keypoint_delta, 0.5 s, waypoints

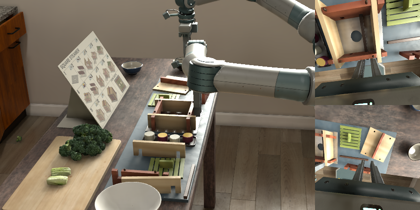R 88 812 2106, 0 100 0, 20 0 98, 22. L 111 933 1839, 0 100 1, 20 -1 98, 20. Base. Camera 976, -2 44 90, 100 5 0

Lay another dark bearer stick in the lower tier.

R500499500500501499500501499 L493425469501499502498499493 B500500500
